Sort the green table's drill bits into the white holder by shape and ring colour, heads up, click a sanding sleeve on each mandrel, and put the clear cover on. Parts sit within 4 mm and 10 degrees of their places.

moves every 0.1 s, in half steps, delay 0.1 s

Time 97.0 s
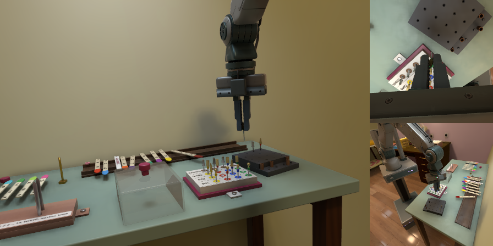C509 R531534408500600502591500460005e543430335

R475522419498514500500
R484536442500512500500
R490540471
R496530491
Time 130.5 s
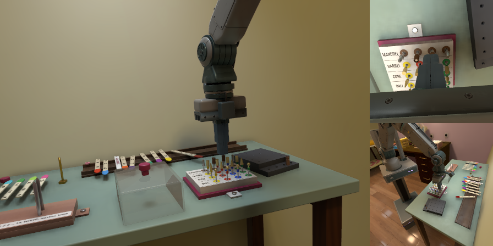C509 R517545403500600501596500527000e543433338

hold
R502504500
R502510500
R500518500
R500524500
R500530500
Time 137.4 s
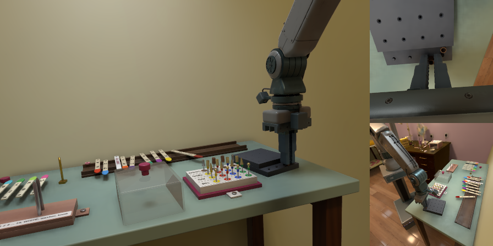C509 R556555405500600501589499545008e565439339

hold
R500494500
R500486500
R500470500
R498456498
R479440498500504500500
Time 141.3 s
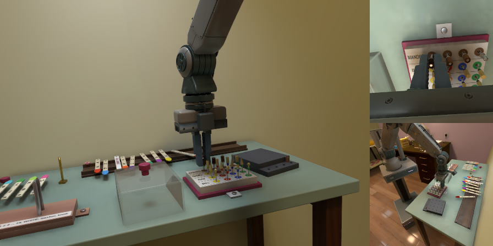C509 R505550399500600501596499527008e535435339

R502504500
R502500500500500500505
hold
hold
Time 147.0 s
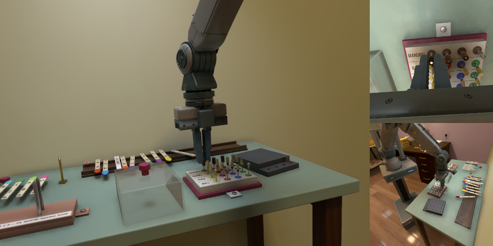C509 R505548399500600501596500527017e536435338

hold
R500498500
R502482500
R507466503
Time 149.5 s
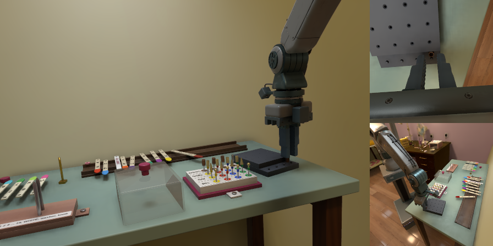C509 R559553409500600501589500545016e566441340

hold
R500500500
R500500500500500500491
hold
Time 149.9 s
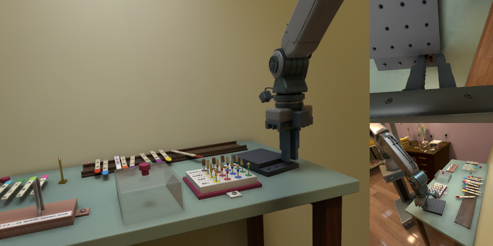C509 R559554409500600501589500545016e566442341

hold
hold
R500496500
R500492500
R500480500
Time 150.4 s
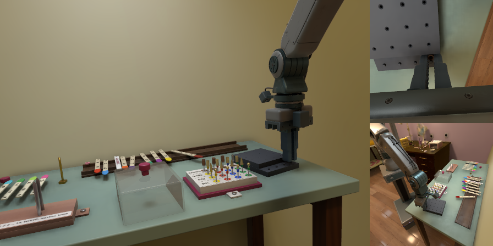C509 R559554409500600501589500545008e566441341

R500464500
R489446498500502500500
R471434496500506500500
R445438491500510500500e473462477
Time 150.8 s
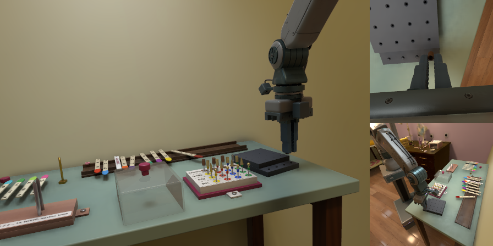C509 R559548409500600501589500545008e566438338

R420456486500514500500e462468483
R402478481500514500500e451478492
R394492481500514500500
R400500482500514500500
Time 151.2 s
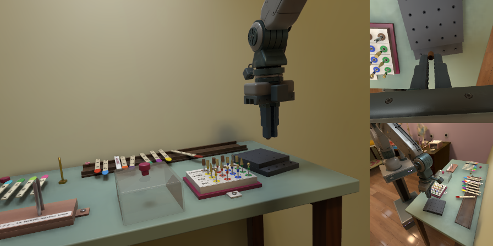C509 R544538407500600501593500537008e558431334

R413504483500514500500
R434508487498510500500
R458512492498506500500
R481512496
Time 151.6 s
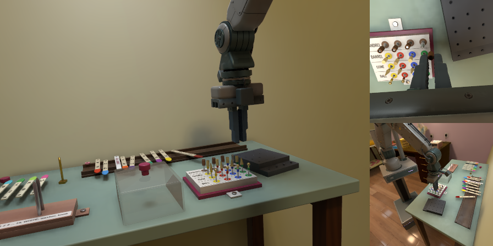C509 R526539403500600501596500528008e548430334

hold
R500502500
hold
hold
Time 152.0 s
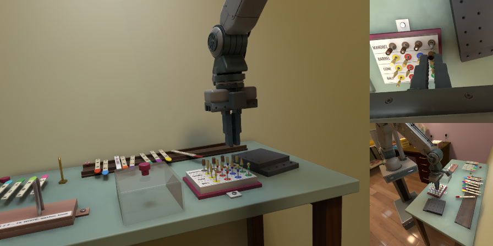C509 R523540403500600501596500527008e547431335

R502506498
R502514498
R502520498
R502522500
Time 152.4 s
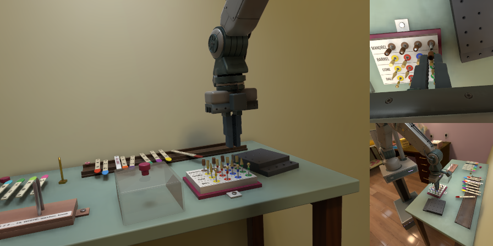C509 R523542402500600500596500527008e547431336

R502518500
R502514500
R500512500
R500512500
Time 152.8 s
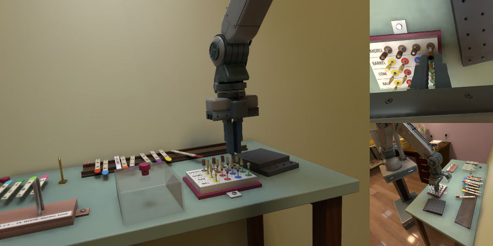C509 R524545402500600500596500527008e547433337

R500512500
R500510500502500500505
R500506500
R500500500500500500500
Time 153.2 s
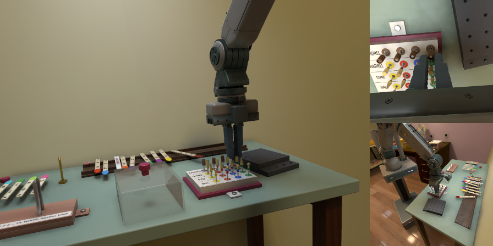C509 R524548403500600501596500527013e546434338

R500492500
R500484502
R497482507
R496488511
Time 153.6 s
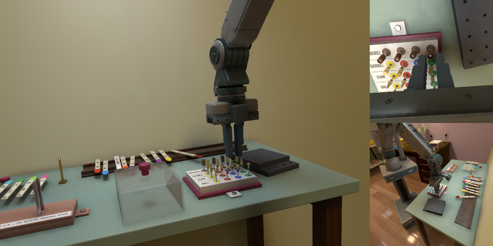C509 R524547403500600501596500527013e546433338

R496496511
hold
hold
R502498498500500500487
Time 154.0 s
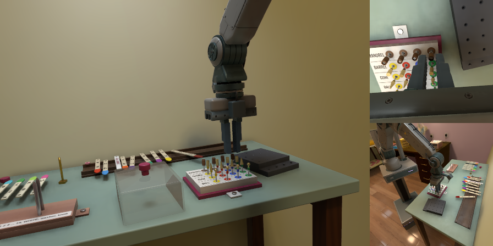C509 R523545404500600501596500527013e546434338

hold
R500500500
hold
R500502500
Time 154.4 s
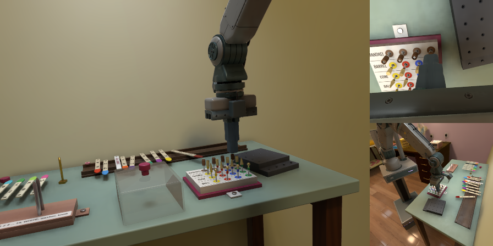C509 R523545404500600501596500527000e546434338

R500506500
R500514500
R500522500
R502526500
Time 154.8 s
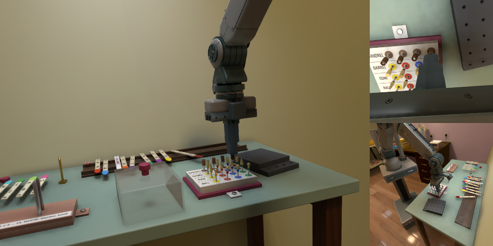C509 R523546404500600501596500527000e546434338

R502532498
R500536498
R500538498
R500534498
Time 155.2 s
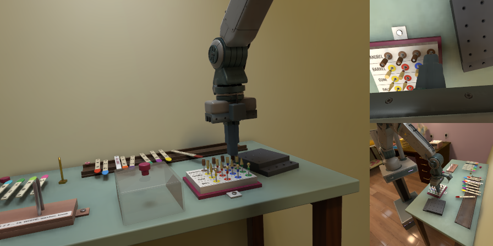C509 R523547405500600502596500527000e546435339

R502520498
R502502498
R500494498
R500490500500500500513
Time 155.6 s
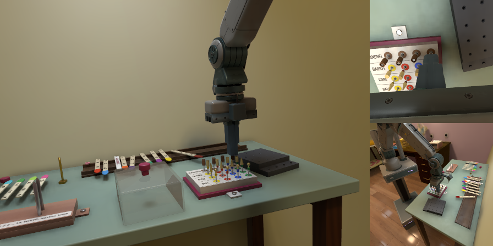C509 R523547404500600501596500527000e546434338

R500490500
R500494500
hold
R500500500
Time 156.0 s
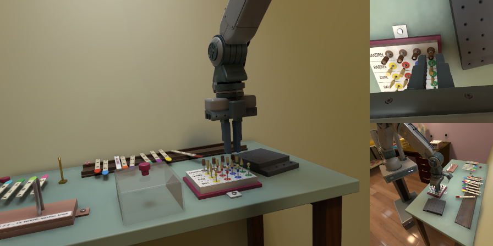C509 R523545404500600501596500527013e546434338

R500508500
R500516500
R500518500
R500512500
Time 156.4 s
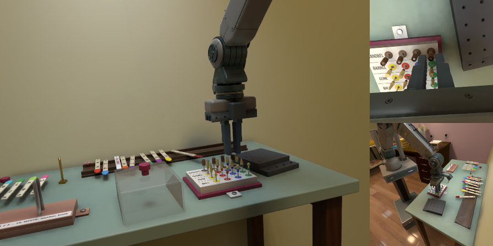C509 R523547404500600501596500527013e546434338

hold
hold
R500500500500500500487
hold
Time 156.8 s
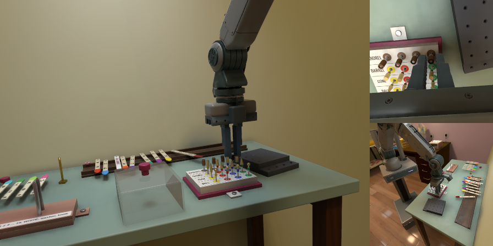C509 R523548404500600501596500527013e546435339

hold
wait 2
R500498500
R500496500
hold
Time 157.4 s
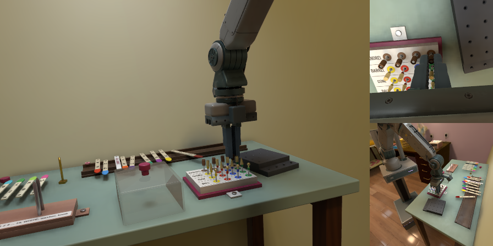C509 R523548404500600501596500527007e546435339

hold
hold
R500502498
R500504498
R502504500
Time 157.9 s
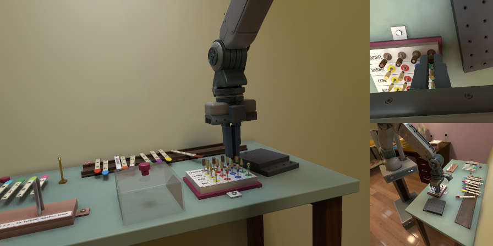C509 R523548404500600501596500527007e546435339

R502502500500500500510
R500502500500500500505
R500498500
R500482500
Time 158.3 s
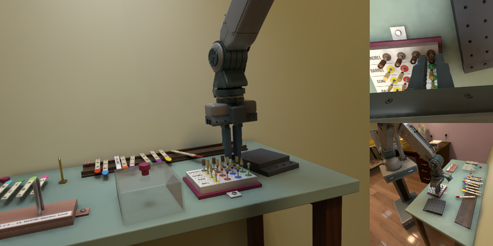C509 R523548404500600501596500527012e546435339

R498462498
R479440488
R458432474500500500533
R430446457
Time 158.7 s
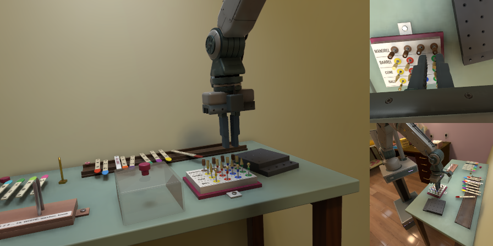C509 R521540403500600501596500527012e545431336

R411468445
R399488437
R397496435e457484478
R397500435
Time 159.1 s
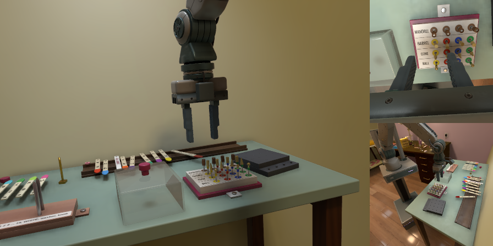C509 R502534391500600501596500527045e538424329

R397500437
R404502440
R415502446
R441508463
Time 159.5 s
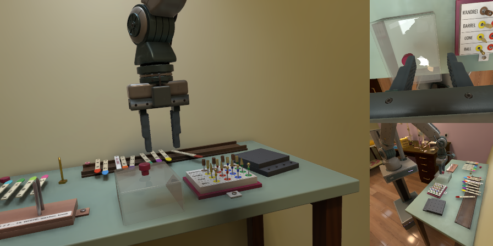C509 R482534379500600501596500527045e528422325

R465512479
R486512493
R495504497
hold
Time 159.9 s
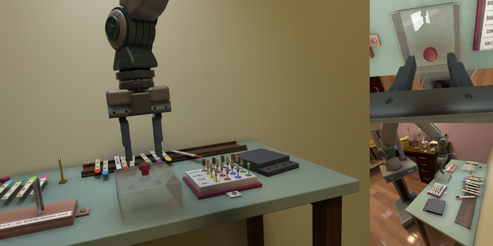C509 R475536374500600501596500527045e523423324

hold
R500512500
R498526500
R498534500
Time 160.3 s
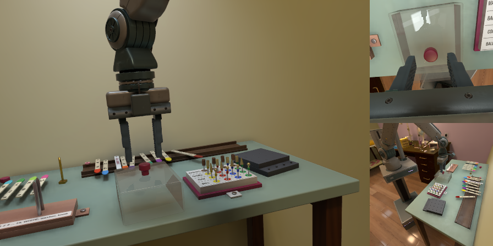C509 R475537374500600501596500527045e523423324

R500530500
R502518500
hold
R500500498
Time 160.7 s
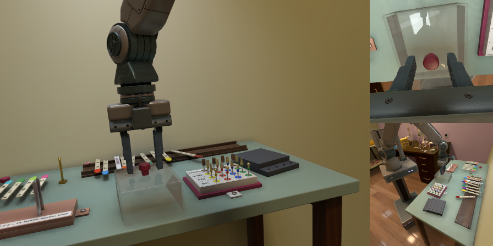C509 R475542374500600501596500527045e521426327

R500500498500500500460
R500500500500500500460
R500500500500500500460
R500500500500500500478
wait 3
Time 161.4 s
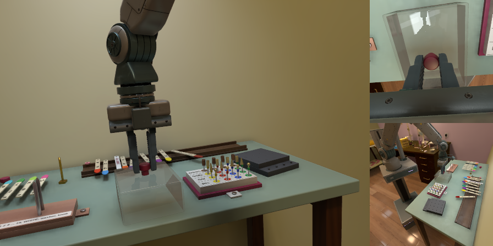C509 R475542374500600501596500527021e521426327

hold
R500486500
R500470500
R500444500
R502428502500498500500
R505434503500488500500
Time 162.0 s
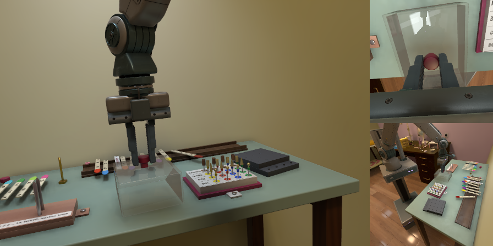C509 R475537374500600501596500527021e522423324

R511454506500476500500
R520472508500468500500
R531480514500466500500
R538488515500466498500
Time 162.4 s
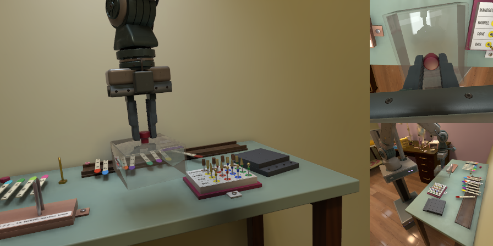C509 R477526375500600501591500541021e527419321

R540494518500464498500
R539498519500462500500
R540500518500462500500
R540500518500462500500
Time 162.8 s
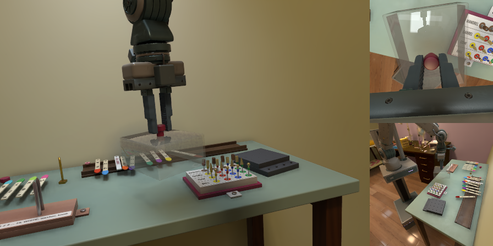C509 R485525379500600501578499563021e532419321

R540500518500462500500
R540498518500460500500
R540498518500460500500
R540500518500460500500
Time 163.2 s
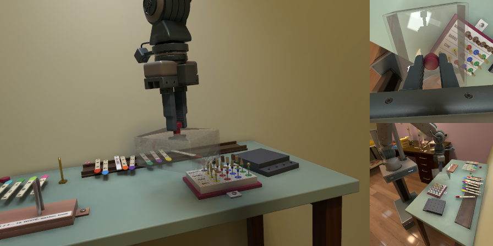C509 R493525383500600501558499582021e538420323

R539500519500460500500
R540500518500460500500
R539498519500460500500e537510511
R538500517500462500500
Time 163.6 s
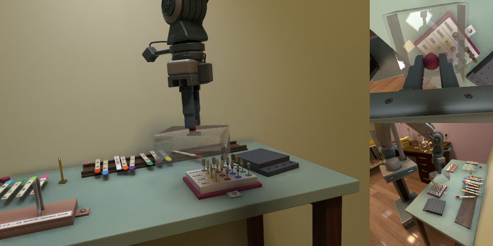C509 R501525387500600501532499595021e544421325

R536500517500462500500
R531500514500464500500
R527500513500464500500
R522504510500466500500
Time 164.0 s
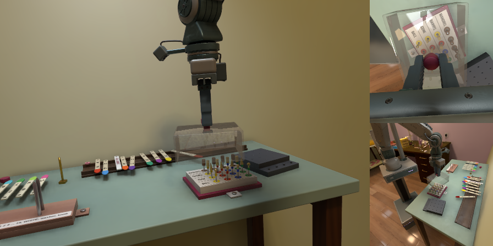C509 R509525390500600501506499600021e551423327

R518506509500468500500
R513506505500472500500
R511506504500478500500
R507506503500486500500
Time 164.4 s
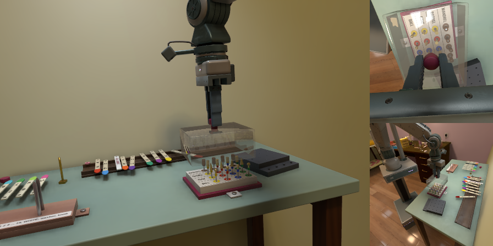C509 R512526392500600501483499598021e555424328

hold
R498502500
hold
hold
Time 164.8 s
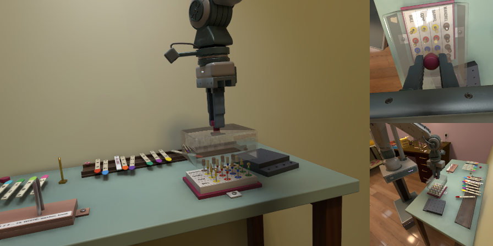C509 R513527392500600501477499597021e556425329

hold
R502514498
R502530498
R500544498
R500544500
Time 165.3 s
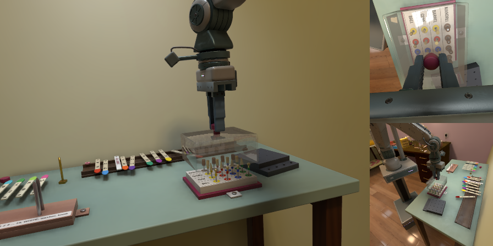C509 R513530392500600501477499597021e556426330

R502534500
R502522500
R500518500502500500500
R500518498
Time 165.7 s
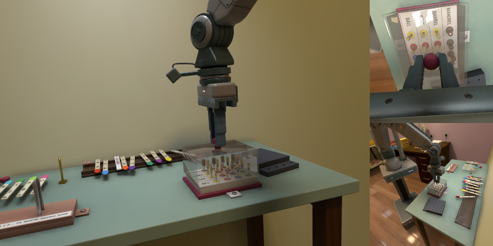C509 R513537392500600501477499597021e555429333

R500518498
R500516500
R500510500
hold
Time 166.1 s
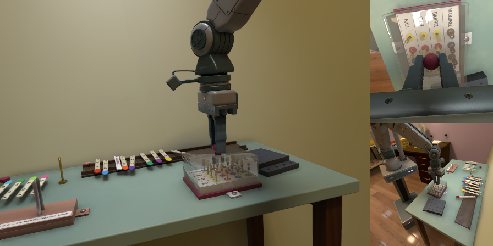C509 R513541392500600501477499597021e555430334

hold
R500504500
R500500500500500500528
hold
hold
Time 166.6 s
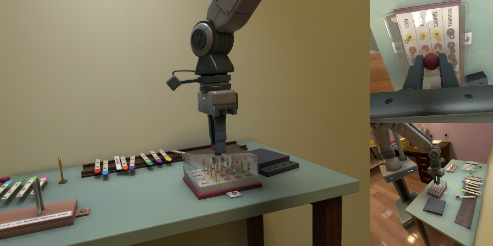C509 R513541392500600501477499597025e555430334

hold
R500496500
R500476500
R504452499
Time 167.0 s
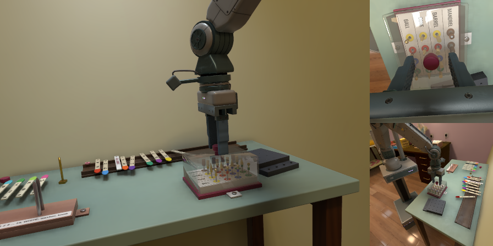C509 R513540392500600501477499597049e555430334

R513430495
R527420490
R542424483
R553440479
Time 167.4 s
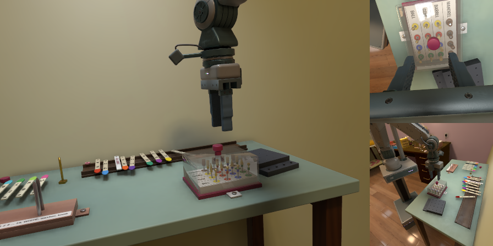C509 R517526391500600502477499597049e557424327

R545460483
R531476490
R513488493
R504496497
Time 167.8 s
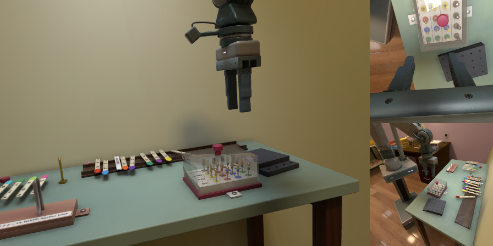C509 R525518388500600502477499597049e560418319

hold
hold
hold
hold
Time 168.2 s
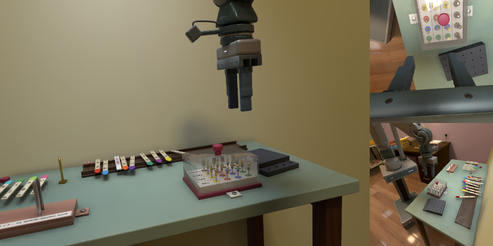C509 R525518387500600501477499597049e561418318

hold
hold
hold
hold
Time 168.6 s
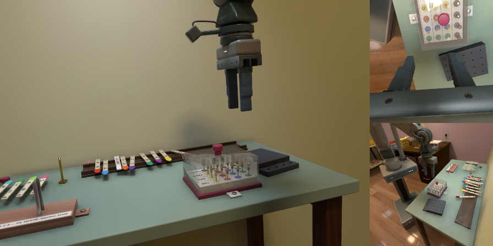C509 R525518387500600501477499597049e561418318

hold
hold
hold
hold
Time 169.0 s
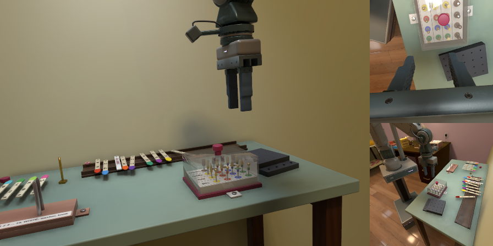C509 R525518387500600501477499597049e561418318

done
